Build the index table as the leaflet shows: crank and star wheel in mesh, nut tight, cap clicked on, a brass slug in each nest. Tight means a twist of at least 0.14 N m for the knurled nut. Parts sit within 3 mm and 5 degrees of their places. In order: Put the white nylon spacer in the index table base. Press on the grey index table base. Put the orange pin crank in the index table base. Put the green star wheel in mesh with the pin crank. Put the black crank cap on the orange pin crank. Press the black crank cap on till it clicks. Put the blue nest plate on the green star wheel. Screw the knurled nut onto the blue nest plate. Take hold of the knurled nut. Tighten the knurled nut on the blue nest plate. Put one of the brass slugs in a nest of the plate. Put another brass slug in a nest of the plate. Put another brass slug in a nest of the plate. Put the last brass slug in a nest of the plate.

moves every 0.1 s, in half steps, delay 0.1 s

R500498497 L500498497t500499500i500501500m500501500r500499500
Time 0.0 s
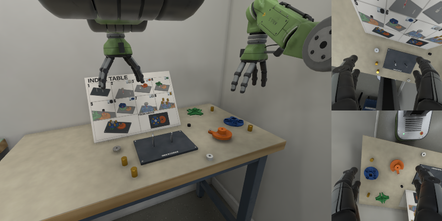C522 R580537397500600500417500444126t518426647i518574647m482574647r482426647e583502325 L458528394500600500583500556126t518574647i518426647m482426647r482574647e481482322

R496502499t500506500i500494500m500494500r500506500 L494504488500496500500t500494500i500506500m500506500r500494500
R489508501t500512500i500489500m500489500r500511500 L483512473500492500500t500488500i500512500m500512500r500488500
R482516503t500511500i500489500m500489500r500511500 L468524456500484500500t500489500i500512500m500512500r500488500
R474522507t500509499i500489499m500489499r500511499 L456534444500478500500t500491500i500511500m500511500r500489500
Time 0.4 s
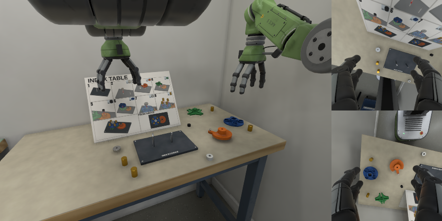C522 R579538397500600500417500444115t518435647i518565647m482565647r482435647e583502325 L456530391500600500580500560114t518565647i518435647m482435647r482565647e480484320

R464530510t500506500i500489500m500489500r500511500e494520511 L444544429500472500500t500494500i500511500m500511500r500489500
R459536513t500505500i500489500m500489500r500511500e492518514 L436552417500468500500t500495500i500511500m500511500r500489500e489532473
R453542514t500506500i500488500m500488500r500512500e490518512 L431556411500466500500t500495500i500511500m500511500r500489500
R447546514t500507500i500489500m500489500r500511500 L430556408500464500500t500493500i500511500m500511500r500489500
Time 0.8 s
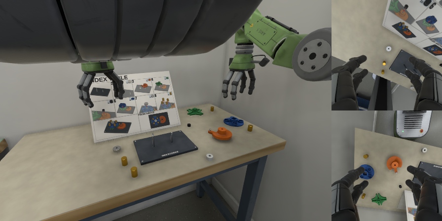C522 R571546400500600499417500444094t518443647i518553647m482553647r482447647e581507328 L443541375500600500565500576093t518557647i518448647m482448647r482552647e477493309

R442550508t500508500i500489500m500489500r500511500 L432556409500464500500t500492500i500511500m500511500r500489500
R440546501t500508500i500488500m500488500r500512500 L432554412500466500500t500491500i500512500m500512500r500488500
R438546491502502501500t500508500i500488500m500488500r500512500 L432556412497466500500t500491500i500512500m500512500r500488500
R439542484t500509500i500489500m500489500r500511500 L432554412497464500500t500491500i500511500m500511500r500489500
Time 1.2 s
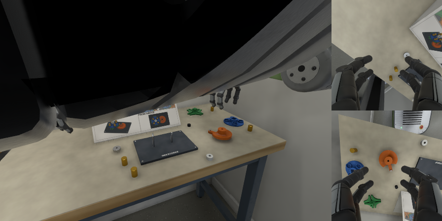C522 R558556402500600499417500445070t518453647i518539647m482539647r482461647e579512330 L428553356500600501543499590070t518547647i518461647m482461647r482539647e474503295

R440540475502502501500t500509500i500495500m500495500r500505500e490516487 L436552417499466502500t500492500i500505500m500505500r500495500
R441538468502502501500t500511500i500496500m500496500r500504500 L445548425500472500500t500490500i500504500m500504500r500496500
R443534462502502501500t500501500 L457534442500478500500t500499499
R446532459502502501500t500509498i500483496m500483496r500517496 L468526456499482502500t500490498i500517496m500517496r500483496
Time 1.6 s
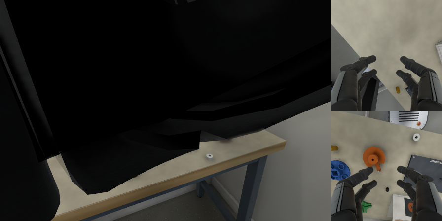C522 R545565397501600500416501446051t518464647i518531647m482531647r482469647e576517328 L415564339501600500520499598051t518536647i518469647m482469647r482531647e470510286

R450534454t500503500i500499500m500499500r500501500 L483514473499490502500t500497500i500501500m500501500r500499500
R455534451499504502500t500505500 L494504488t500495500i500498500m500498500r500502500
R464534446t500502501
R472534439500502503500 Lt500498500
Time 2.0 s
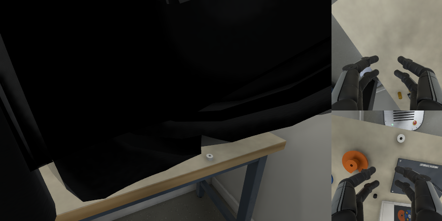C522 R534573386501600500415501448043t518469646i518528647m482528647r482472647e576521323 L411567334501600500514500599043t518531646i518472646m482472646r482528646e469512284

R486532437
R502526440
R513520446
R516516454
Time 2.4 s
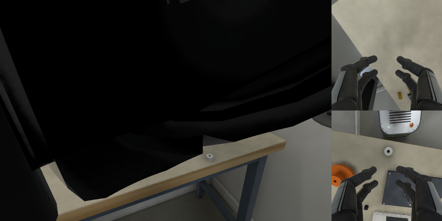C522 R532579373500600500414500448044t518470647i518530647m482530647r482470647e580524315 L411567334501600500514500599043t518530646i518471646m482471646r482530646e469512284

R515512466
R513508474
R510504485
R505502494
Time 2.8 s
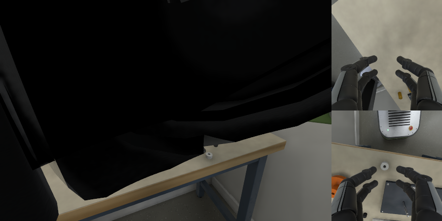C522 R534582367500600500414500448044t518470647i518530647m482530647r482470647e585525309 L411567334501600500514500599043t518530646i518470646m482470646r482530646e469512284

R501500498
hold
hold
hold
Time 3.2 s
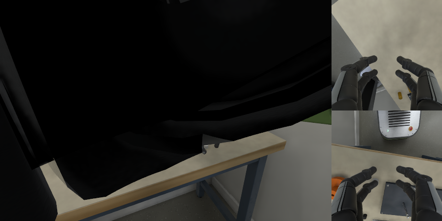C522 R535582366500600500414500448044t518470647i518530647m482530647r482470647e586525308 L411567334501600500514500599043t518530646i518470646m482470646r482530646e469512284

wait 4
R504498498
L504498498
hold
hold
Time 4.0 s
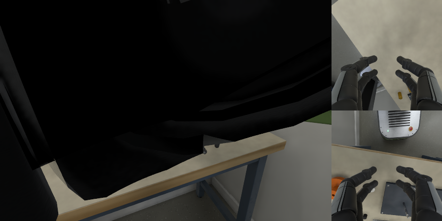C522 R535582366500600500414500448044t518470647i518530647m482530647r482470647e586525308 L411567334501600500514500599043t518530646i518470646m482470646r482530646e469512284

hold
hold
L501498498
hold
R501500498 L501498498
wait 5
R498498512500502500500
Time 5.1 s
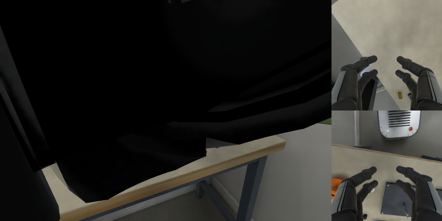C522 R535582366500600500414500448044t518470647i518530647m482530647r482470647e586525308 L411567334501600500514500599043t518530646i518470646m482470646r482530646e469512284

R495498529500504500500
R490500556500506500500
R489500581500510500500
R498498588500516500500
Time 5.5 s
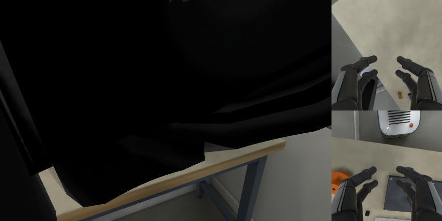C522 R533582375500600500413500451044t518470647i518530647m482530647r482470647e582525313 L411567334500600500514500599043t518530646i518470646m482470646r482530646e469512284

R512498584501518498500
R519498559503516500500
R519496531502514501500
R512498510
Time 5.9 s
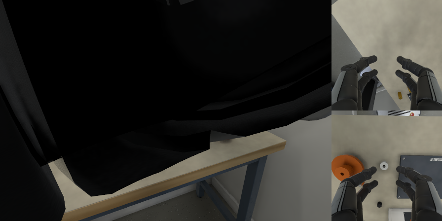C522 R535582391500600500407500463044t518470647i518530647m482530647r482470647e575525325 L411567334501600500514500599043t518530646i518470646m482470646r482530646e469512284

hold
hold
hold
hold
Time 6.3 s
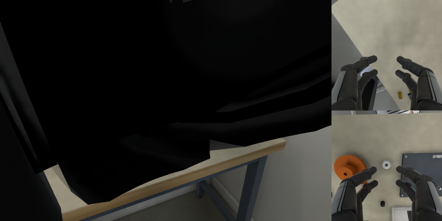C522 R536582392500600500406500465044t518470647i518530647m482530647r482470647e575525325 L411567334500600500514500599043t518530646i518470646m482470646r482530646e469512284

hold
hold
R504516498t500503500i500497500m500497500r500503500
R503534500t500509500i500491500m500491500r500509500
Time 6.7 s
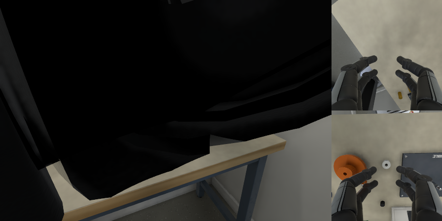C522 R536582392500600500407500465043t518470647i518530647m482530647r482470647e575525325 L411567334501600500514500599043t518530646i518470646m482470646r482530646e469512284

R500538500502500501500t500512500i500488500m500488500r500512500
R501534498i500491500m500491500r500509500
R503522497t500509497i500486496m500486496r500514496
R501508498t500502500i500498500m500498500r500502500
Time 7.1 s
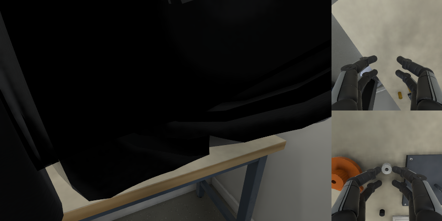C522 R536591392500600500406500465022t518482647i518519647m482519647r482481647e575526325 L411567334501600500514500599043t518530646i518470646m482470646r482530646e469512284

Rt500507498i500490497m500491497r500509497
Rt500520491i500472487m500477488r500523488
Rt500532482i500457473m500461474r500539474
Ri500458472m500468478r500532478
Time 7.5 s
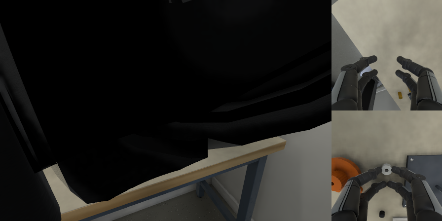C522 R536591392500600500406500465017t518484646i518517646m482505642r482495642e575527325 L411567334500600500514500599043t518530646i518470646m482470646r482530646e469512284

Rt500528485i500460476m500474484r500526484
Rt500526487i500462478m500476486r500524486
Rt500524488i500464480m500478487r500522487
Rt500524489i500466482m500479488r500521488
R503496500t500522490i500467483m500481489r500519489
R503486500i500468484m500482490r500518490
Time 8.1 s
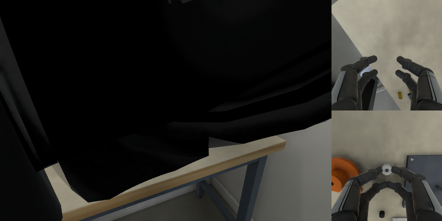C522 R536591392500600500406500465017t518484646i518517646m482505642r482495642e575527325 L411567334501600500514500599043t518530646i518470646m482470646r482530646e469512284

R498472499t500521491i500470485m500483491r500517491
R483452496t500520491i500471486m500484492r500516492
R462438493i500472486m500485492r500515492
R430446488t500519492i500473488m500486493r500514493
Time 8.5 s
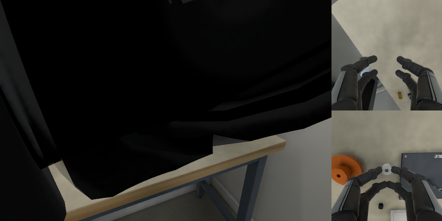C522 R533583391499600501406500465017t518484646i518517646m482505642r482495642e575526325 L411567334500600500514500599043t518530646i518470646m482470646r482530646e469512284

R404460485t500518492i500474488m500487493r500513493
R393468486t500517493i500475489m500487494r500513494
R393472486m500488494r500512494
R393472486i500476489
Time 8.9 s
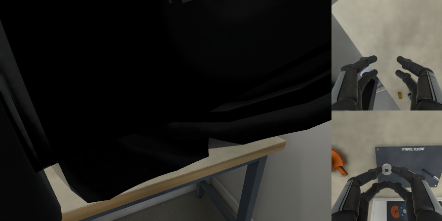C522 R513575389500600500406500465017t518484646i518517646m482505642r482495642e566522331 L411567334500600500514500599043t518530646i518470646m482470646r482530646e469512284

R394472484t500516493i500477490m500489494r500511494
R402476485m500490495r500510495
R416484486t500515494i500478491
R444494490
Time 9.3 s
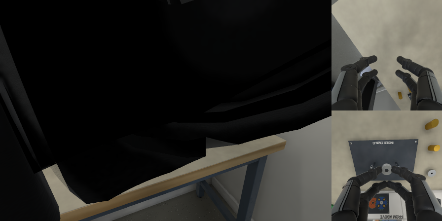C522 R490570385501600500406501465017t518484646i518517646m482506642r482494642e552517337 L411567334500600500514500599043t518530646i518470646m482470646r482530646e469512284

R469506493
R490508497
hold
Ri500479491m500491496r500509496
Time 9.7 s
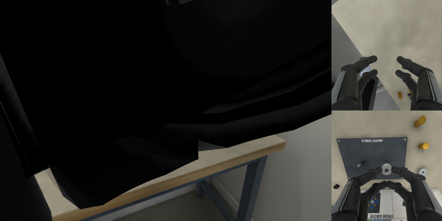C522 R483571384500600500406500465018t518484646i518517646m482506642r482494642e546514339 L411567334501600500514500599043t518530646i518470646m482470646r482530646e469512284

hold
hold
hold
Rt500514494i500480492m500492496r500508496
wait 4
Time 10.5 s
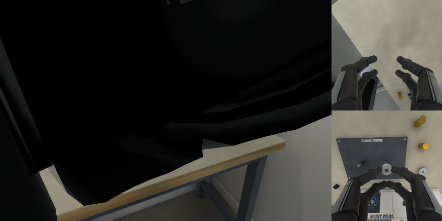C522 R483571384500600500406500465018t518484646i518517646m482506643r482494643e546515339 L411567334501600500514500599043t518530646i518470646m482470646r482530646e469512284

R503498500
hold
hold
R503498500
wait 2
R503504500
R503510500
R503514500
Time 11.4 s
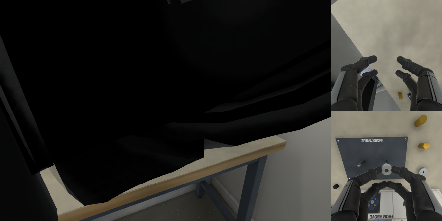C522 R484571385500600500406500465018t518484646i518517646m482506643r482494643e546515339 L411567334501600500514500599043t518530646i518470646m482470646r482530646e469512284

R503512500500500500500
R503514500
R503516500
R504522498
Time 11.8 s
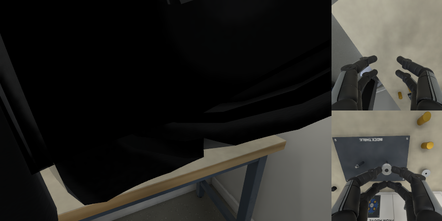C522 R484575385500600500407500465018t518484646i518517646m482506643r482494643e546515339 L411567334501600500514500599043t518530646i518470646m482470646r482530646e469512284

R503526500
R503534500e499500502 Le499508502
R503538500
R504538498
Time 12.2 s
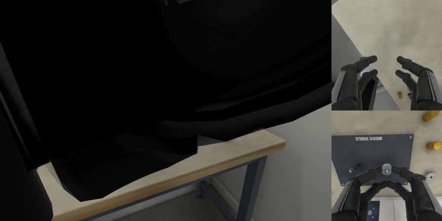C522 R484582385500600500407500464018t518484646i518517646m482506643r482494643e546516339 L411567334501600500514500599043t518530646i518470646m482470646r482530646e469512284

R503532500
R503524500
R503514500
hold
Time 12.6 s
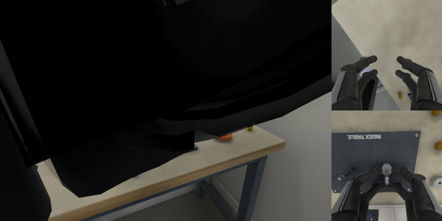C522 R484588385500600500406500465018t518484646i518517646m482506643r482494643e546517339 L411567334501600500514500599043t518530646i518470646m482470646r482530646e469513284

R503500500
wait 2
Rt500511496i500484494m500493497r500507497
Rt500504499i500494498m500498499r500502499
Rt500499500i500501500m500501500r500499500
Rt500499500i500501500m500501500r500499500
Rt500498500i500501500m500502500r500498500
Rt500498500i500502500m500502500r500498500
Rt500494500i500505500m500508501r500492501
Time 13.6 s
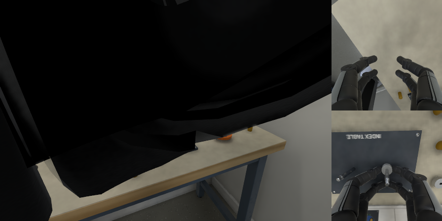C522 R484589385500600500407500464022t518481647i518519647m482508643r482492643e546517339 L411567334501600500514500599043t518530646i518470646m482470646r482530646e469513284

Rt500489500i500513500m500517503r500483503
Ri500514500m500517503r500483503
Rt500492500i500513500m500514502r500487502
Rt500498500r500493501
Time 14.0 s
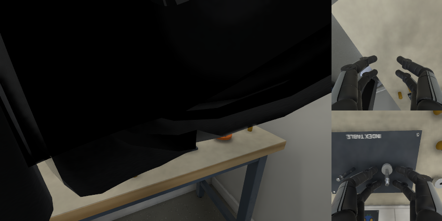C522 R484589385500600500407500464043t518471647i518530646m482523646r482477646e546517339 L411567334501600500514500599043t518530646i518470646m482470646r482530646e469513284

Rt500501500i500505500r500496501
Ri500502500
hold
R503496497i500496500r500498500
R503486497
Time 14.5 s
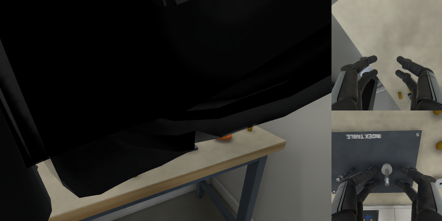C522 R484589385500600500407500464049t518471647i518536646m482528646r482473647e546517339 L411567334501600500514500599043t518530646i518470646m482470646r482530646e469513284

R503468500i500495500
R503438500i500495500
R507414501500504500500
R532412505498522499500
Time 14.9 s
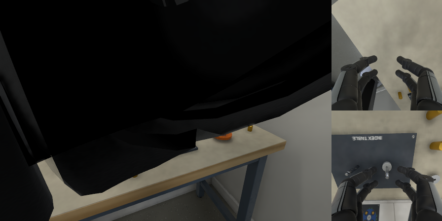C522 R484581385500600500407500464044t518471647i518531646m482528646r482471647e546517338 L411567334501600500514500599043t518530646i518470646m482470646r482530646e469513284

R564426510498544499500
R588462515498560499500
R601496518498572499500
R607514520498576499500
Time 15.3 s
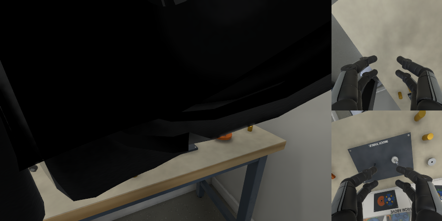C522 R495567387499600500400499492042t518471647i518529646m482528646r482471646e554517337 L411567334501600500514500599043t518530646i518470646m482470646r482530646e469513284

R607516520498576499500
R607518520500578497500
R607518520500578497500
R607516517500576497500
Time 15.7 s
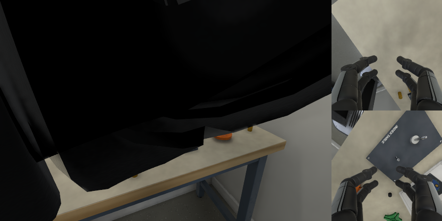C522 R518570391499600500412499548042t518471647i518529646m482528646r482471646e566522332 L411567334501600500514500599043t518530646i518470646m482470646r482530646e469513284

R607516517498574499500
R606516519500574500500
R603516519501574498500
R591514514500566497500
